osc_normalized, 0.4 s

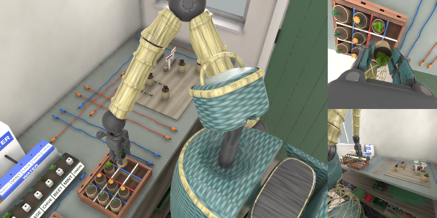R 473 44 973, 0 -2 -100, 15 -99 2, 44. Base. Camera -104 493 2060, 41 -53 -75, -78 -62 1

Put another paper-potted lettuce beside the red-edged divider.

[-0.078, 0.155, -0.242, 0.006, -0.007, 0.010, 0.25, 0.000, 0.000, 0.000]
